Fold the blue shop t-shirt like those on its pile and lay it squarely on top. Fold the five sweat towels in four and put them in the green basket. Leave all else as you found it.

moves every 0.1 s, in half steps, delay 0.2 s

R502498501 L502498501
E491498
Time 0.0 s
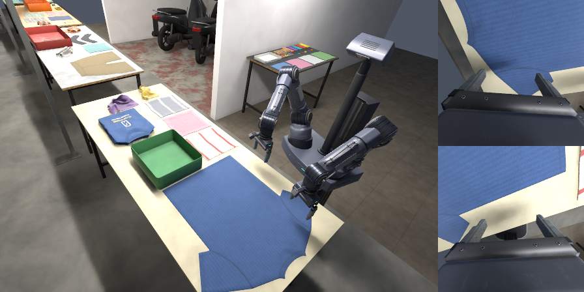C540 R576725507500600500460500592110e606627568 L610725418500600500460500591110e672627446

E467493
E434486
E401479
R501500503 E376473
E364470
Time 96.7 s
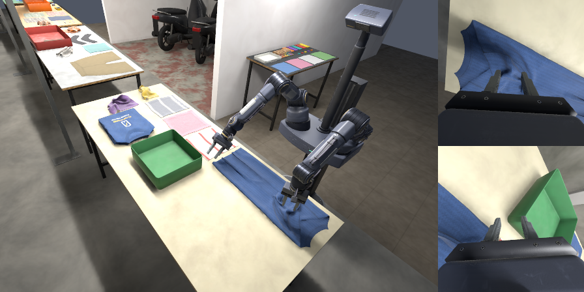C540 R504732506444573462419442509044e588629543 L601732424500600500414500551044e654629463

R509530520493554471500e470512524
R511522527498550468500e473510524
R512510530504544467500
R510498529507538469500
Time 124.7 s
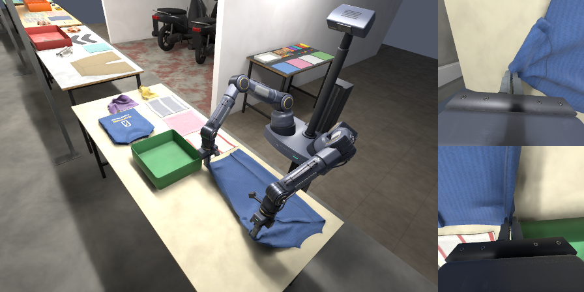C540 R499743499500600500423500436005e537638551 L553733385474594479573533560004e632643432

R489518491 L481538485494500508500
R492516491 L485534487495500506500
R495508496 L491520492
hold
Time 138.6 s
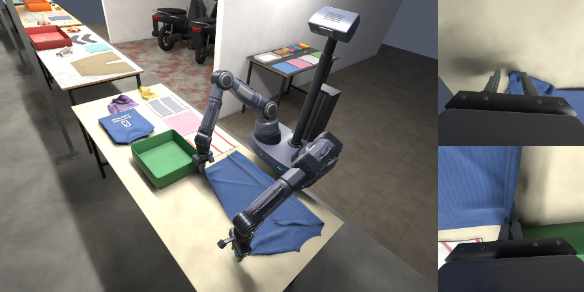C540 R493750494500600500423500437005e513626534 L536748372500600500461500592046e593652411

L505502507502468501500
L503500503500480500500
hold
L502498501
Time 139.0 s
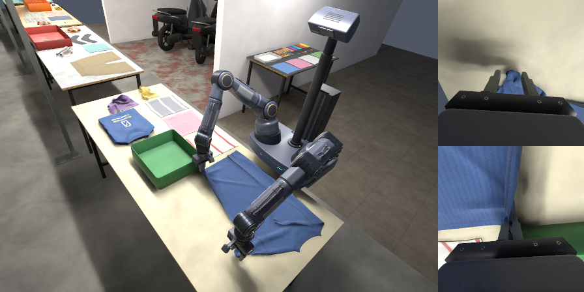C540 R493750494500600500423500437005e513626534 L537749373500600500439500579046e593651412

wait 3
L502502501
L503508503
L503512503
L503514503
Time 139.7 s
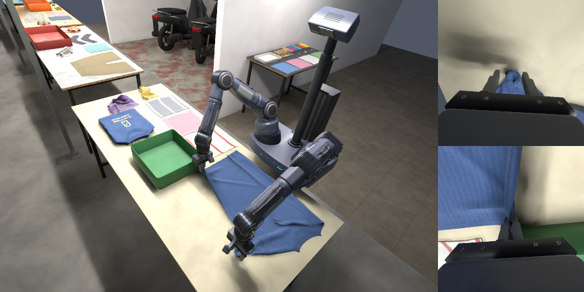C540 R493750494500600500423500437005e513626534 L537749373500600500436500577049e593651412

L503514503
L503514503500500500503
L503516503
L502518501
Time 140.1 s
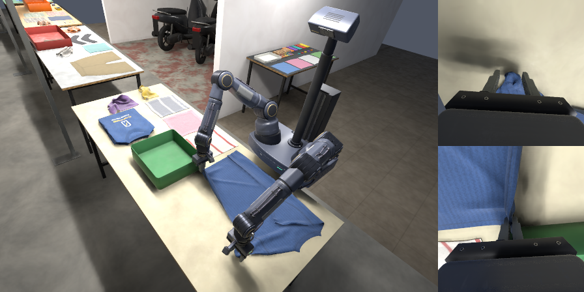C540 R493750494500600500423500437005e513626534 L537752373500600500436500577049e592652412

L502516501
L504514501
L504510501
L503508503
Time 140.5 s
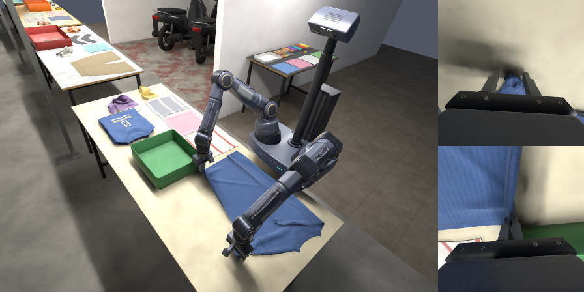C540 R493750494500600500423500437005e513626534 L537756373500600500436500577052e592655412

L500504503
hold
hold
hold
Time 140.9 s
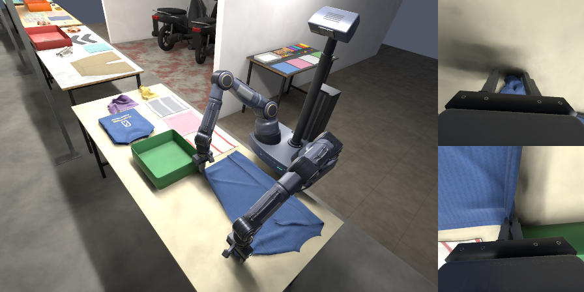C540 R493750494500600500423500437005e513626534 L538758373500600500436500577052e591656411

L502498501500500500495
hold
hold
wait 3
L502498501499500502495
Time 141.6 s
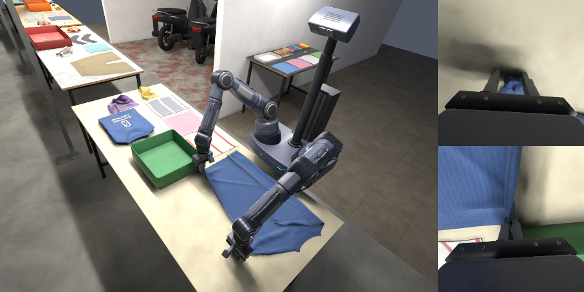C540 R493750494500600500423500437005e513626534 L537758373500600500436500577047e591656411

hold
L503498503500500500500
hold
L502500501500500500495
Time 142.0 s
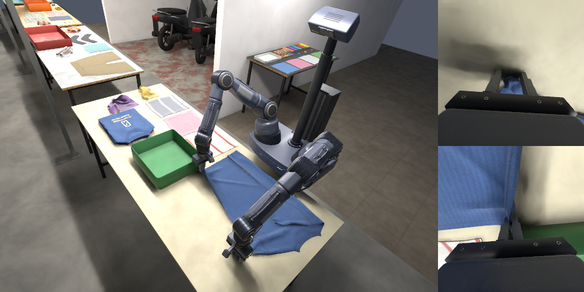C540 R493750494500600500423500437005e513626534 L537758373500600500436500577042e591656411

hold
L503498500500500500495
hold
L502498501500500500493
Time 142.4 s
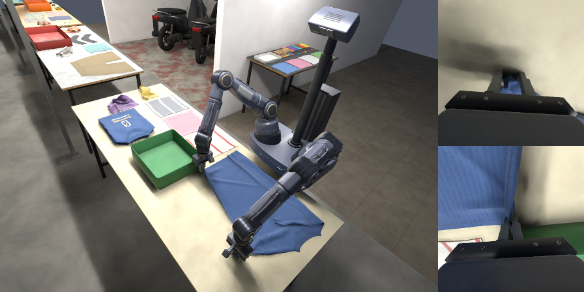C540 R493750494500600500423500437005e513626534 L538758373500600500436500577037e591656411

hold
hold
hold
L502500501500500500495
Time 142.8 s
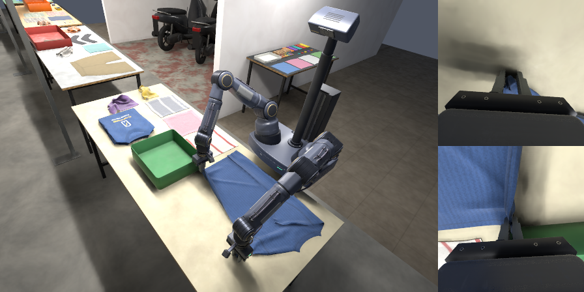C540 R493750494500600500423500437005e513626534 L538758373500600500436500577025e591656411

hold
hold
hold
L502498501500500500495
hold
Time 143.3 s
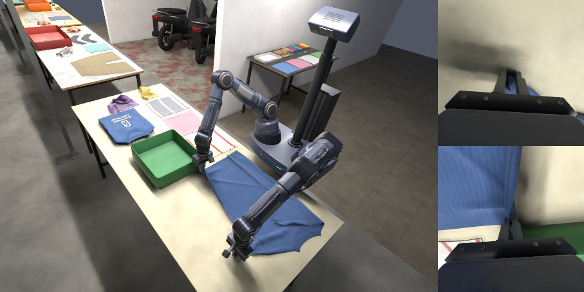C540 R493750494500600500423500437005e513626534 L538758373500600500436500577020e591656411

hold
hold
L502500501499500502495
hold
L503500500500500500500
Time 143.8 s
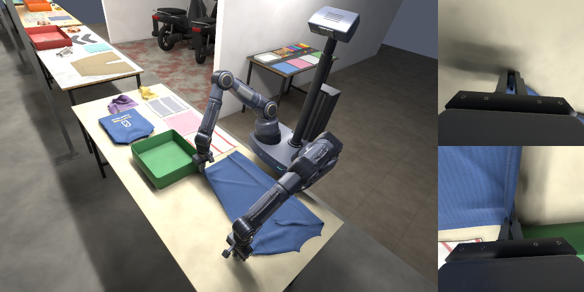C540 R493750494500600500423500437005e513626534 L537758373500600500436500577010e591656411

hold
hold
L502500501500500500497
hold
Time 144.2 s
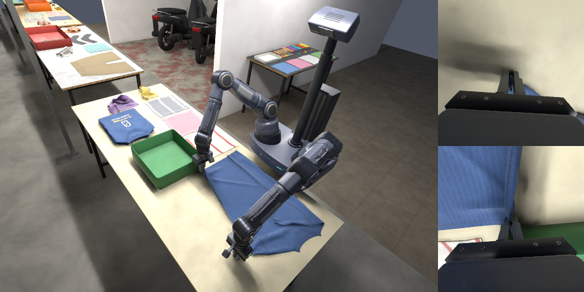C540 R493750494500600500423500437005e513626534 L537758373500600500436500577009e591656411

L502500501500500500503
L502500501500500500495
hold
hold
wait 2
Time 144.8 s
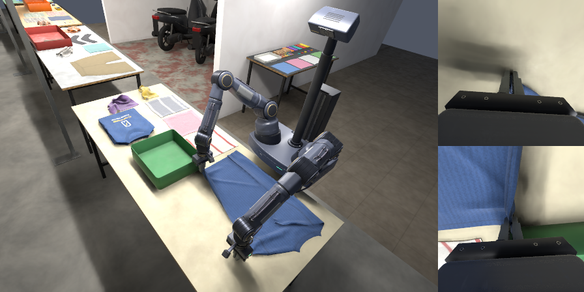C540 R493750494500600500423500437005e513626534 L538758373500600500436500577004e591657411

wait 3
L503494500
L501490498
L501484496
L499482494
L501480493
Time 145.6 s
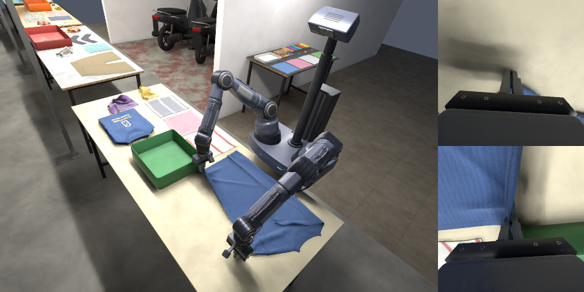C540 R493750494500600500423500437005e513626534 L538757373500600500436500577004e592656411

L499482492
L500482490
L502484488
L500484484497500503500
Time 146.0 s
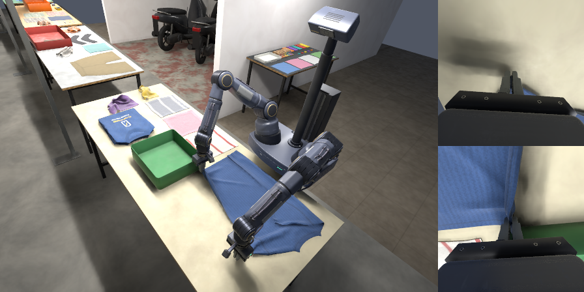C540 R493750494500600500423500437005e513626534 L537754371500600500436500577004e592655411

L498488483495500506500
L498490483494500508500
L498492480493500505500
L498492480493500505500
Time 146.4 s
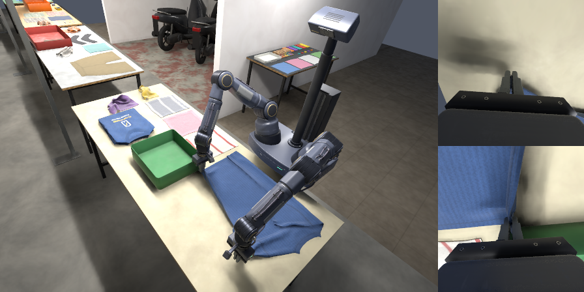C540 R493750494500600500423500437005e513626534 L537751368497600498436500577004e593654411

L498494483495500506500
L501494486496500505500
L500496487496500505500
L499496492
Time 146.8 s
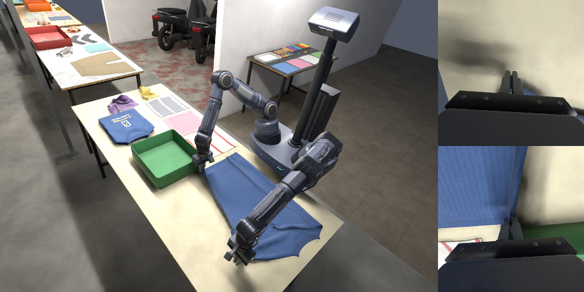C540 R493750494500600500423500437005e513626534 L536750364494600495436500577004e594654410

hold
hold
hold
hold
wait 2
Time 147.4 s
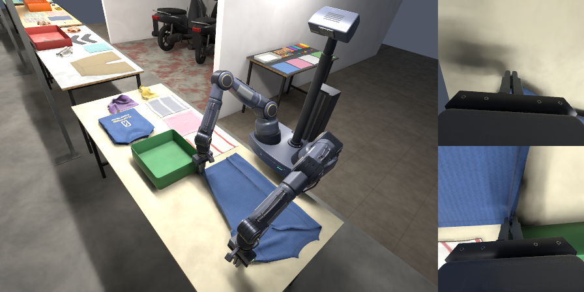C540 R493750494500600500423500437005e513626534 L536750362492599493436500577004e595654410

hold
R502496501 L506484505501500498500
L511470509503500497500
R503494500 L514460511503500497500
R501492498 L517458514504500495500e511476499
R501492498 L519454515504500495500
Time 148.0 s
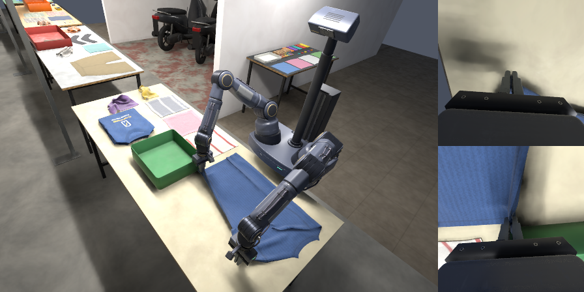C540 R493749494500600500423500437005e514626534 L537746363493600494436500577004e595651410

R503492500 L520452516505500494500
R503492500 L522450520505500494500
R502492501 L525446523505500494500
R503490503 L530444527504500495500
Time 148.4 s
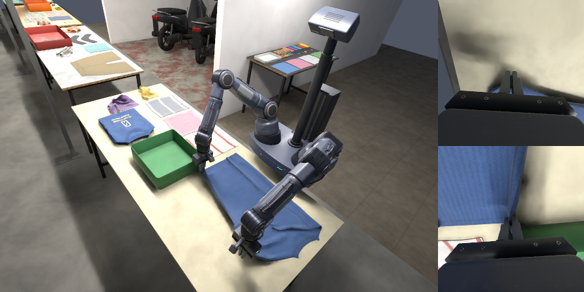C540 R493748493500600500423500437005e514625534 L540736366497600498436500577004e598644410

R506490502 L535444530
R506490502500498500500 L541446533
R506490502 L545448536
R507490503 L545452539501500498500
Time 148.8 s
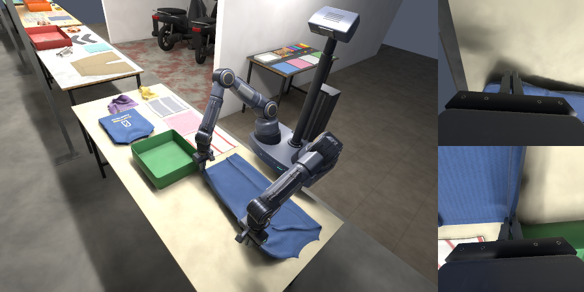C540 R494746493500600500423500436005e515624535 L547725372499600500436500577004e603633413

R507492503 L544456541
R506492505 L547462540
R508492506 L549468542499500502500
R509492505 L545474539497500503500
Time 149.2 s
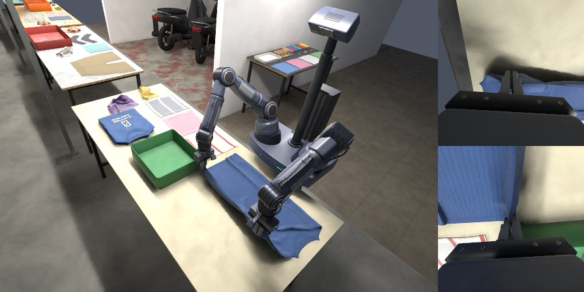C540 R495745494500600500423500436005e516623535 L556715380499600500436500577004e612620418

R509494505 L542480537497500503500
R508496506 L539486534497500503500
R508498506 L538488533496500505500
R508496506 L536490532496500505500
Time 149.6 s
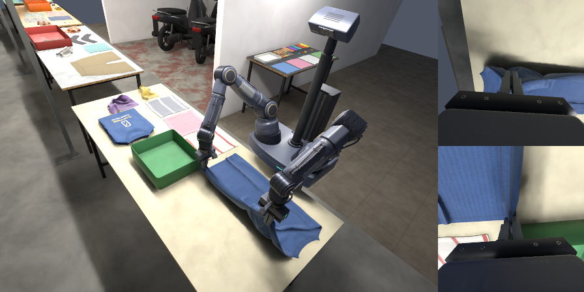C540 R496743495500600500423500436005e517621536 L565710388497600498436500577004e622610424

R506496505 L531492528497500503500
R506498505 L528494525497500503500
R506498505 L526496521497500503500
L517498514
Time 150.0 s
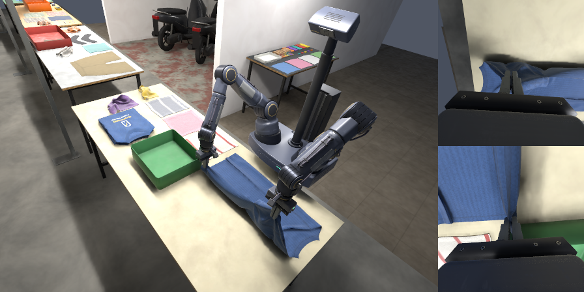C540 R498743496500600500423500436005e517620537 L572709395494600495436500577004e630605429

L506498505
hold
hold
hold
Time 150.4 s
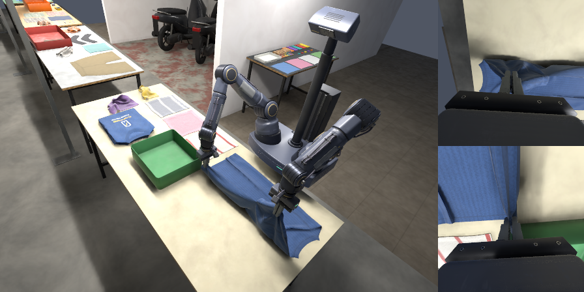C540 R498743496500600500423500436005e518620537 L575709397493600495436500577004e633603431

hold
R498498499 L498498499 B499500500
R497498497 L497498497 B497500500
R494500498 L494498498 B496500500
R493498497 L493498497 B494501500
R488498493 L489498494 B493501500
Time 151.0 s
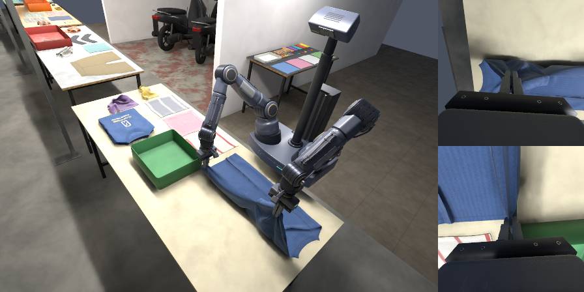C540 R498743496500600500423500436005e518620537 L574709397493600495436500577004e633603431

R489498491 L489500491 B492501500
R486498489 L486498489 B491500500
R483500489 L483498489 B489500500
R483500489 L483498489 B488501501
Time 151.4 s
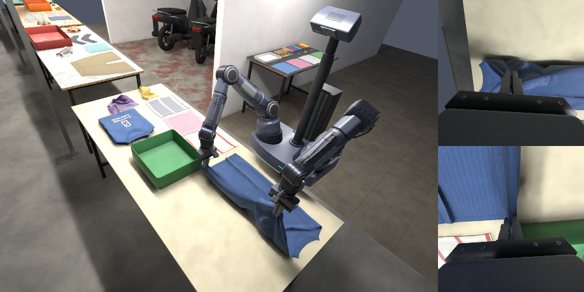C540 R498743496500600500423500436005e519621538 L574708397493600495436500577004e634604431

R482498488 L482498488 B487501501
R479496485 L480498486 B487501500
R476500486 L476500486 B485501500
R476500486 L474498484 B484501500
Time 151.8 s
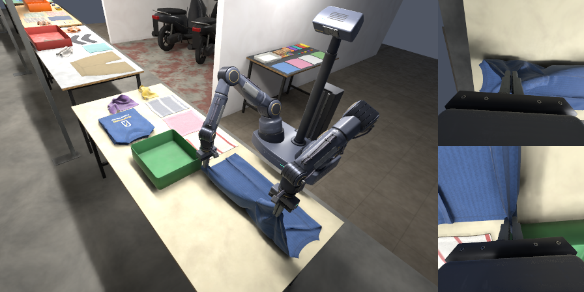C540 R498743496500600500423500436005e522624540 L575708397493600495436500577004e635606433

R475498483 L475498483 B484501500
R475498483 L475498483 B484501500
R472500480500502500500 L472500480 B483501500
R474498481 L474498481 B483501501
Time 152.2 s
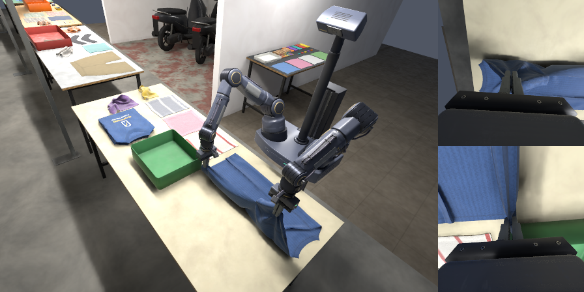C540 R498743496500600500423500436005e525627542 L575708397493600495436500577004e636608434

R473498483 L473498483 B483501501
R473498483 L473500483 B483501500
R474498484 L474498481 B483501500
R475498483 L475498483 B484502500
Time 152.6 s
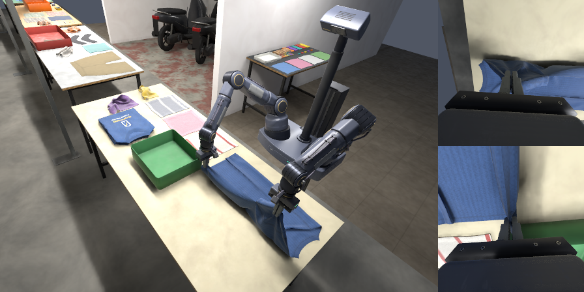C540 R498743496500600500423500436005e529631544 L574709397493600495436500577004e637612436

R475498483 L475498483 B484502500
R474498481 L475498483 B484501500
R477498484 L477498487 B485500501
R477500487 L476498485 B485501501
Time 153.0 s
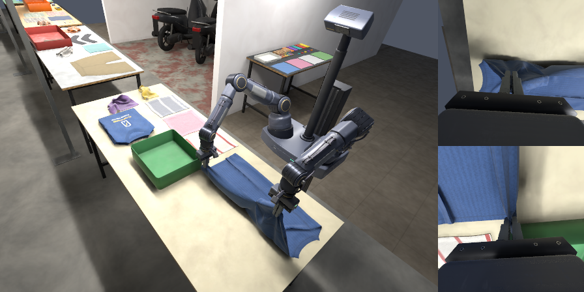C540 R498743496500600500423500436005e533635546 L574709396493600495436500577004e638616438

R479500485 L479498485 B486501500
R482498488 L481498485 B487501500
R482498488 L483500489 B488501500
R483498489 L483500489 B489501500
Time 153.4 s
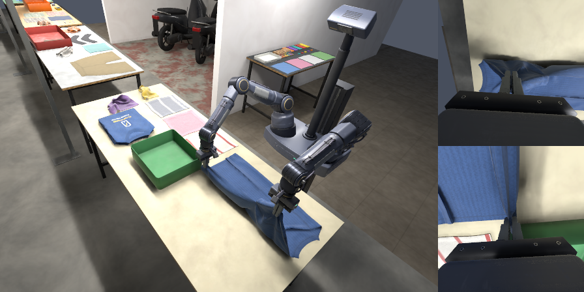C540 R498743496500600500423500436005e537639547 L574708397493600495436500577004e639620440

R488498490 L486498491 B491501500
R489498491 L488498493 B492500500
R489500494 L489498494 B493500500
R493498497 L494496495 B494500500
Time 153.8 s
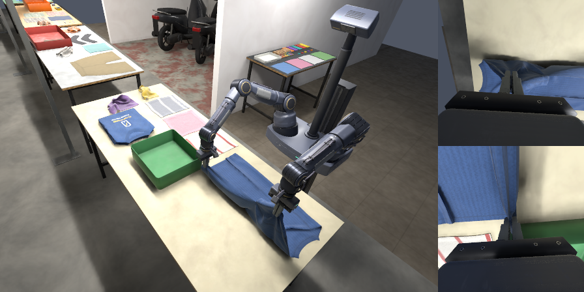C540 R498743496500600500423500436005e540642548 L574708397493600495436500577004e640623442

R497498497 L497498497 B496501500
R497498497 L498500499 B497501500
L498500499
hold
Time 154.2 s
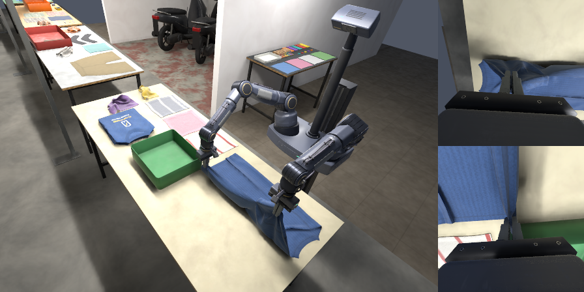C540 R498743496500600500423500436005e542644548 L575708397493600495436500577004e640625443

hold
hold
R503498503 L512500510499500502500
R505498504 L520502519497500503500
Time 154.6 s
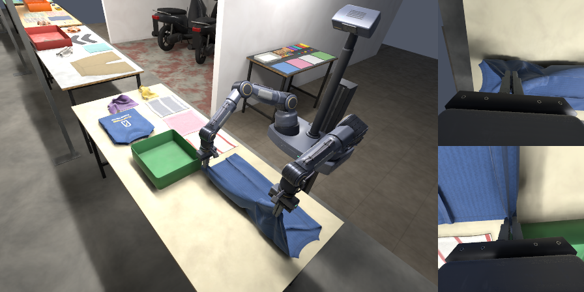C540 R498743496500600500423500436005e542644548 L574709397493600495436500577004e640626443

R506498508 L528504526497500503500
R506500508 L530506527497500503500
R505500507 L533506526497500503500
R508500506 L533508529497500503500
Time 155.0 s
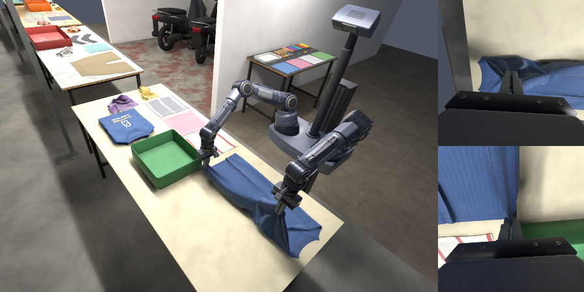C540 R499743497500600500423500436005e542644548 L578709400492599493436500577004e644621444

R508500506 L534510531496500505500
R506502508 L536514532496500505500
R506502508 L536516532496500505500
R508502509 L536520532496502505500
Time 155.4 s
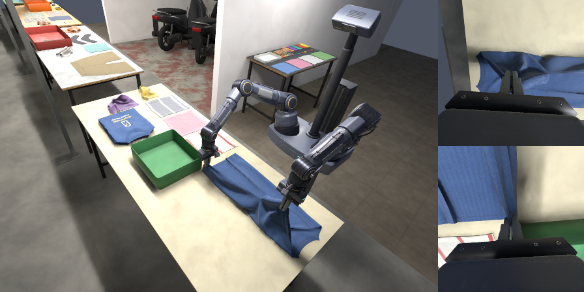C540 R500743498500600500423500436005e542643549 L585712407488599490436500577004e650615447

R509502508 L534524531496500505500
R508502506 L536530529496500505500
R508504506 L534534528495500506500
R508506506 L533536526495500506500
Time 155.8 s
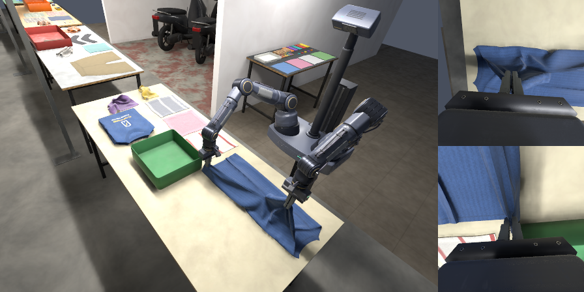C540 R501744499500600500423500436005e542642550 L592717413485598488436500577004e655610450

R508506506 L530536527495500506500
R508506506 L529540524495500506500
R508506506 L526540521495500506500
R506506505 L522540520496500505500
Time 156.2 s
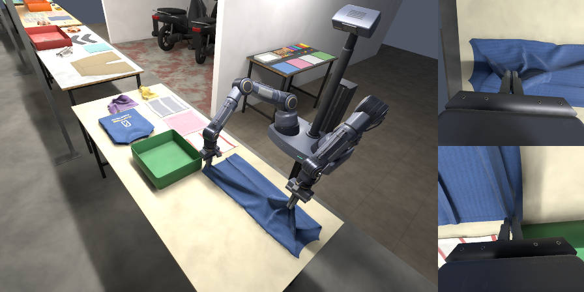C540 R502746500500600500423500436005e542641551 L599725419480597484436500577004e656609452

R506506505 L519538518496500502500
R507506503 L519538515496500502500
R506506502 L516534513496500505500
R505506504 L516534513
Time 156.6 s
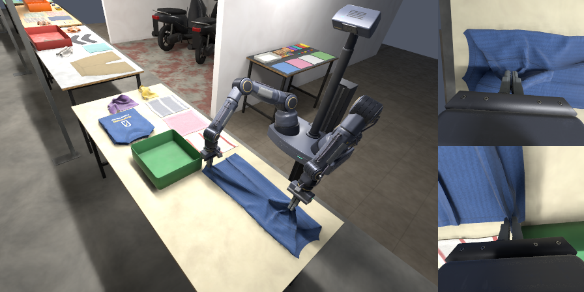C540 R503747501500600500423500436005e542641551 L603733422478596481436500577004e651610453

R505506504 L514532511497500503500
R505504504 L512530510497500503500
R503504503 L512526510497500503500
R503504503 L509522508
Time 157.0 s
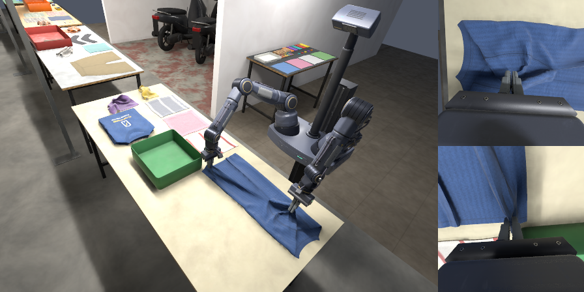C540 R504749502500600500423500436005e542642551 L606741425475595480436500577004e644612454

L506512505
L503504503
hold
hold
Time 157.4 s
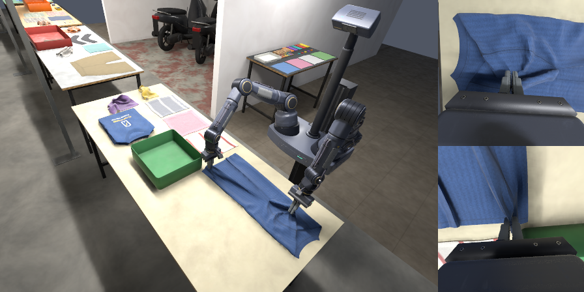C540 R505750502500600500423500436005e542642551 L607745426474594479436500577004e639615455

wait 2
L495484496501500498500
L491472492503500497500
L489464488504500495500
L487462487505500494500
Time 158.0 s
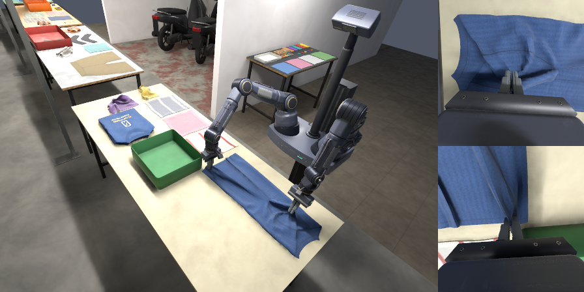C540 R505750502500600500423500436005e542642551 L606743425475594479437500577004e640615455

L486458486505500494500
L483458486505500494500
L478458482505500494500
L475462480504500495500
